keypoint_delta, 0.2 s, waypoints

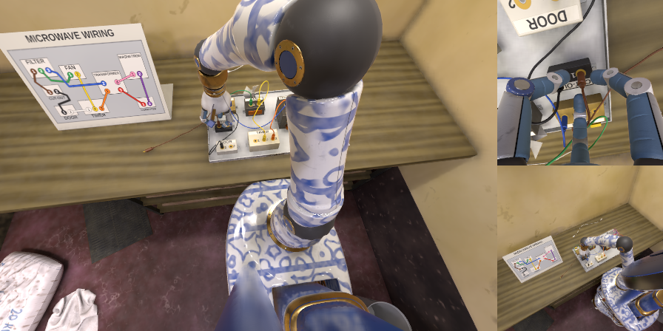R -104 550 419, -7 100 5, -82 -8 57, 30, tips 0 -23 147, 20 11 146, -20 11 146. Base. Head -7 66. Camera 1455, 0 91 41, 100 0 0

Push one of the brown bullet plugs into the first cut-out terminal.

R500489500496499503504500497t500500500i500500500m500500500 B500500500
